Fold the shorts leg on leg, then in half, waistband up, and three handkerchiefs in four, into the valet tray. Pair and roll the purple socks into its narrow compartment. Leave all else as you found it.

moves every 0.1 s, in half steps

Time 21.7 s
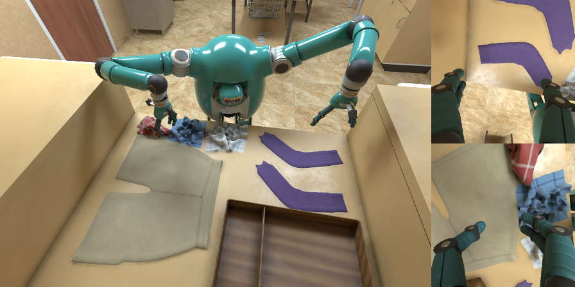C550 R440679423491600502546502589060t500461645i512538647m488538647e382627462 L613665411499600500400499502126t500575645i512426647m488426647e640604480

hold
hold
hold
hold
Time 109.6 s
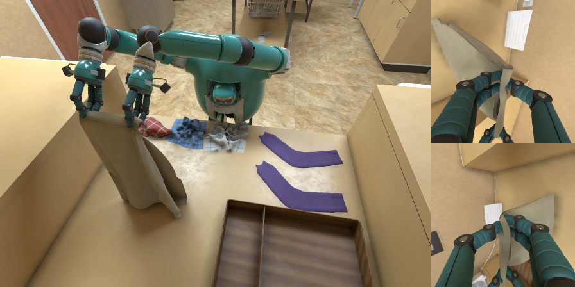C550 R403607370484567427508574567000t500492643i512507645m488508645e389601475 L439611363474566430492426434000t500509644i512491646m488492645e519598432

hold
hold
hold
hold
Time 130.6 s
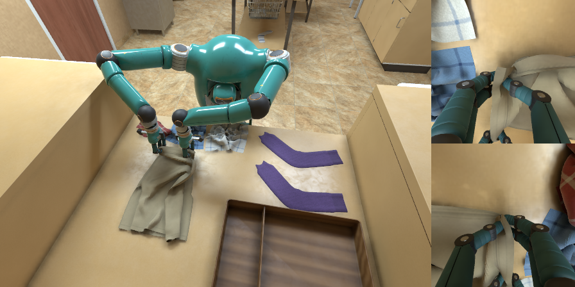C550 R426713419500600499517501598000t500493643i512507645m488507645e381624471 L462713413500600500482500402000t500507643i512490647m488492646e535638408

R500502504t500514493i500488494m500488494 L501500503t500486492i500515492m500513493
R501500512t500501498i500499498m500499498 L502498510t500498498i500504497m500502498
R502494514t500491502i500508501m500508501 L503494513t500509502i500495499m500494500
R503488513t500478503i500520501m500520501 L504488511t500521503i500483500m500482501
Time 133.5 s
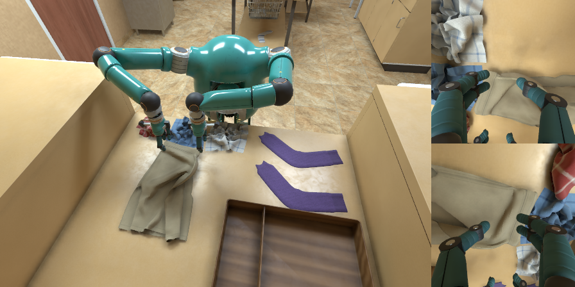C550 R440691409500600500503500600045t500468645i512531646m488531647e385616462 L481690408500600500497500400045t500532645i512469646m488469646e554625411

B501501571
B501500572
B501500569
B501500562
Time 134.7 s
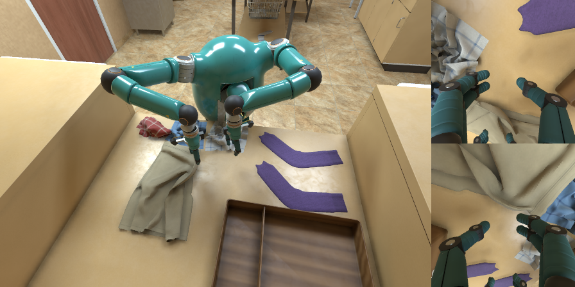C550 R474690391500600500472500596045t500468645i512531646m488531647e407616422 L513690403500600500528500404045t500532645i512469646m488469646e583625430

R477504475500508500500t500496500i500504500m500504500 L502496510500506500500
R456508453500516500500 L503494517500510500500
R441510439500522500500t500493500i500508500m500507500 L503492521500512500500
R437510434500524500500t500496500i500504500m500504500 L505490525500514500500
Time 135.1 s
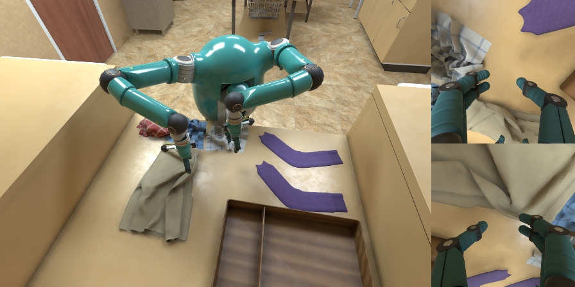C550 R464692381500600500484500599056t500463645i512536646m488536647e405617423 L514689407500600500521500402045t500532645i512469646m488469646e585625430

R432510430500526500500t500491500i500509500m500509500 L505490525500516500500
R432510427500526500500t500496500i500504500m500504500 L504490527500516500500
R430512426499526502500t500489500i500511500m500511500e503506495 L504490527500516500500
R430512426499526502500t500497500i500504500m500504500e507508490 L506490528500516500500
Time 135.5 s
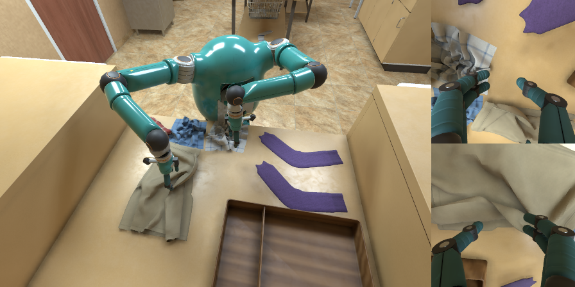C550 R449695365500600501503499600073t500454646i512544646m488545647e404620423 L515687412500600499509499400045t500532645i512469646m488469646e588623431

R433510428497526501500t500490500i500510500m500510500e513508484 L507490526500516500500
R436510432498524499500t500496500i500504500m500504500 L505490525500514500500
R440508436498522499500t500489500i500511500m500511500 L504492522503512499500
R448508444499520502500t500491500 L503494520503512499500
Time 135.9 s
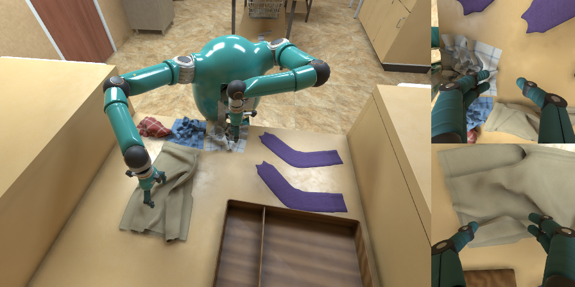C550 R435697351501600500521499598091t500445646i512553647m488553647e407623420 L516685418500600500499500400045t500532645i512469646m488469646e590622432

R468506466499512502500t500493500i500507500 L503496513500508500500
hold
hold
hold
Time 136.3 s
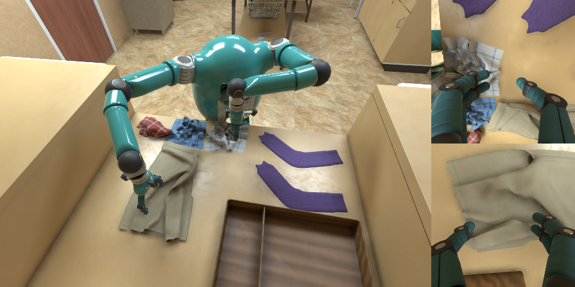C550 R433697349500600500524500597099t500441646i512558647m488557647e409624418 L517684419500600500497500400045t500532645i512469646m488469646e591621432

R500512496t500501500i500499500m500499500
R500522491497502501500t500503500i500499500m500501500
R501528489497504501500t500506500i500497500m500497500
R501528489t500503500i500497500
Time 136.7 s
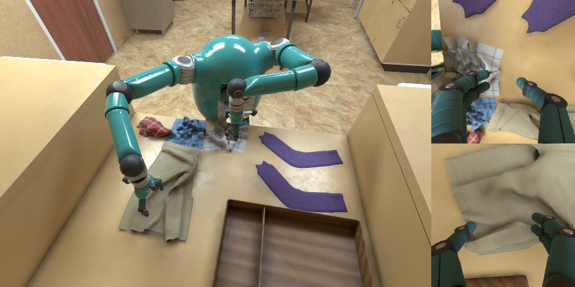C550 R433702347500600499526501597094t500445646i512556647m488556647e409626417 L517685419500600500497500400045t500532645i512469646m488469646e591621432

R502528492500502500500t500504500i500496500m500496500
R502526492498504499500t500511501i500491501m500491501
R504526493497504501500t500499500i500499500m500499500
R505526494497502501500t500504500i500494500m500494500
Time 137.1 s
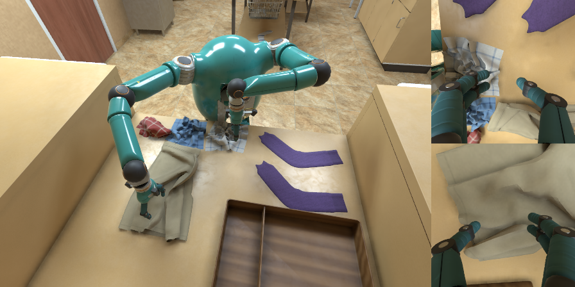C550 R433707345500600498528502596084t500450646i512551647m488551647e411629415 L517685419500600500497500400045t500532645i512469646m488469646e591621432

R507526495497502501500t500497499i500500499m500500499
R509524496497504501500t500503500i500496500m500496500
R516522495t500498500i500502500m500501500e512504490
R522522496e518502487
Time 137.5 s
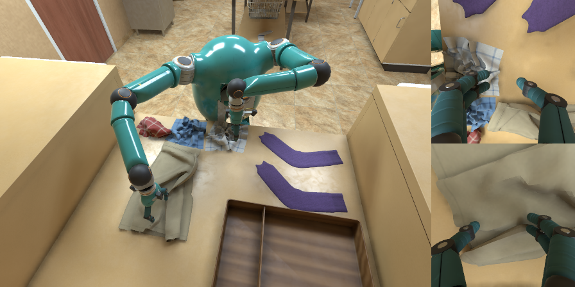C550 R436713344499600497530503595082t500450646i512549647m488549647e413631413 L517685419500600500497500400045t500532645i512469646m488469646e591621432

R526516493i500502500m500502500e517506488
R528510494
R531508496
R531504496
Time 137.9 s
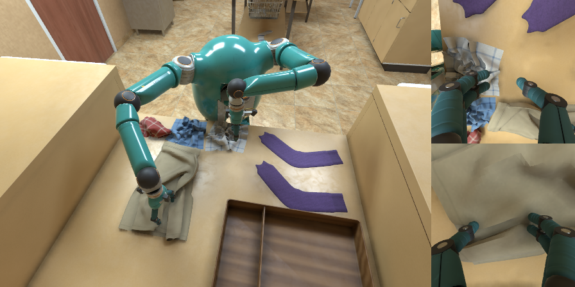C550 R441715343499600497529504595084t500448646i512550647m488550647e416632411 L517685419500600500497500400045t500532645i512469646m488469646e591621432

R533500497
R533500497
R535502498
R535502498
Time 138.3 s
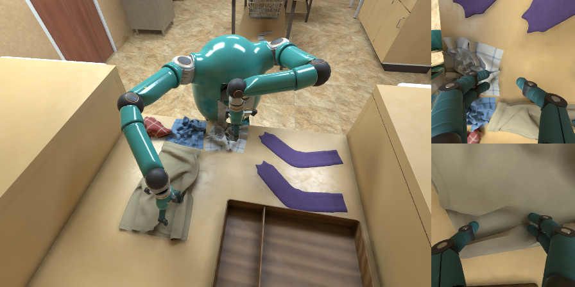C550 R448715342499600497529504595084t500448646i512550647m488550647e420632409 L517685419500600500497500400045t500532645i512469646m488469646e591621432

R537500498
R537500498m500501500
R536500496e523496489
R536502496
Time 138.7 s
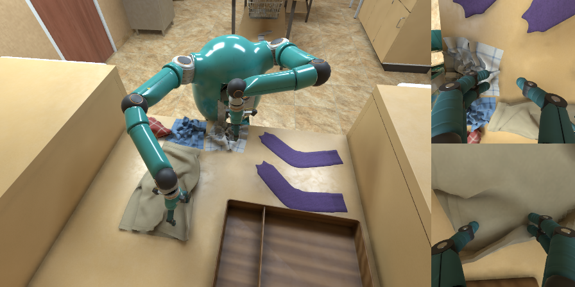C550 R457715341499600496529504596084t500448646i512550647m488550647e424632406 L517684419500600500497500400045t500532645i512469646m488469646e591621432

R535500498
R534502499
R536500496
R538500495
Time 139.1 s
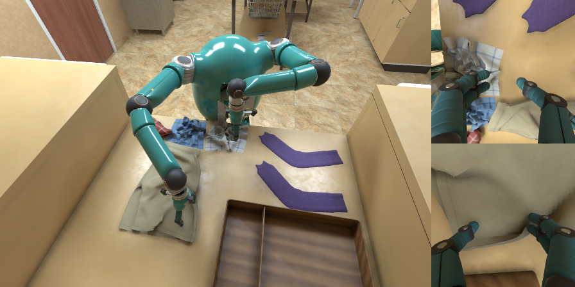C550 R465715341499600497529503596085t500448646i512550647m488551647e429633404 L517685419500600500497500400045t500532645i512469646m488469646e591621432

R538500497
R536500496m500500499
R533500497
R533500497m500499500
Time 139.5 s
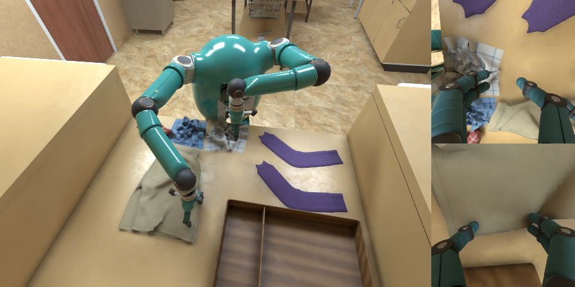C550 R472715340499600496530504595085t500448646i512550647m488551646e434634402 L517685419500600500497500400045t500532645i512469646m488469646e591621432

R530500499
R525500499e522496493
R521498499
R520498501
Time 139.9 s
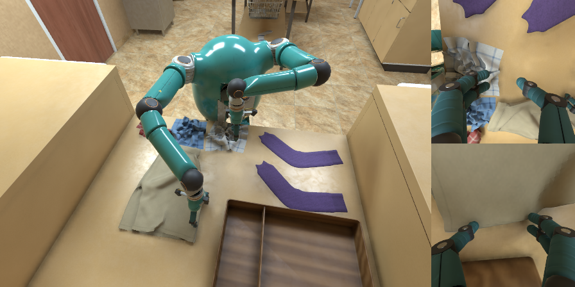C550 R478715340499600496530504595084t500448646i512550647m488550647e438633401 L517685419500600500497500400045t500532645i512469646m488469646e591621432

R515492501
R513482502
R512474504
R509474505
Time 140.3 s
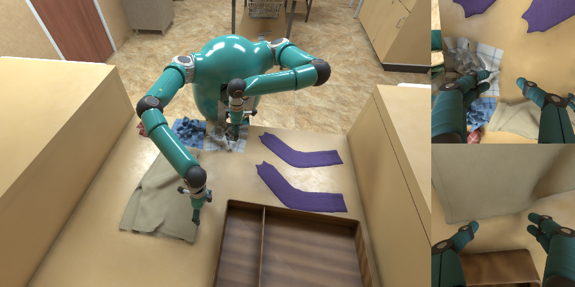C550 R480711341499600496529504595084t500448646i512550647m488550647e439632401 L517685419500600500497500400045t500532645i512469646m488469646e591621432

R505484503
hold
hold
R474478503
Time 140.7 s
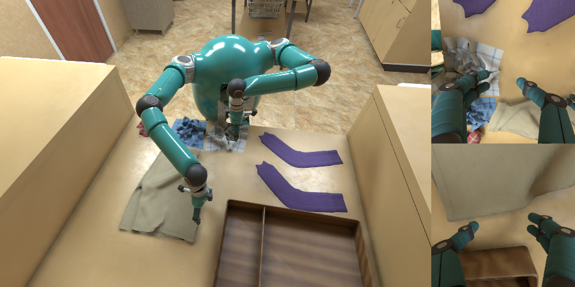C550 R480709341499600496529504596084t500448646i512550647m488550647e439631401 L517685419500600500497500400045t500532645i512469646m488469646e591621432

R448454505
R431448508
R425460511e447472525
R416472511e443476529
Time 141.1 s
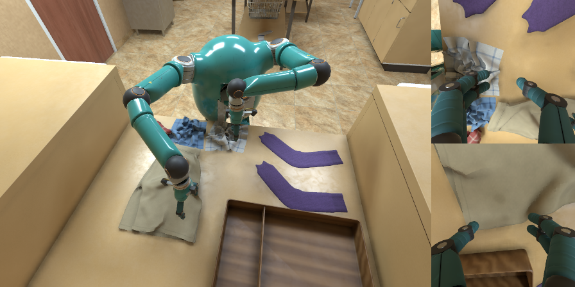C550 R465699343499600496530504595084t500448646i512550647m488550647e428625406 L517685419500600500497500400045t500532645i512469646m488469646e591621432

R411480511e442486531 L500500500
R406484513e442490535
R402486516
R402490517499500502500
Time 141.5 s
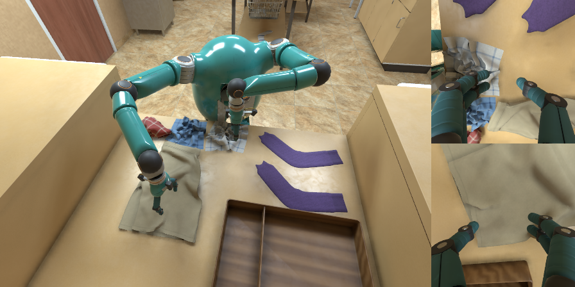C550 R445696346499600496530504595084t500448646i512550647m488550647e415623413 L517685419500600500497500400045t500532645i512469646m488469646e591621432

R402492517
R402494516
R402496516500500500500
R410496515498500499500e464496536
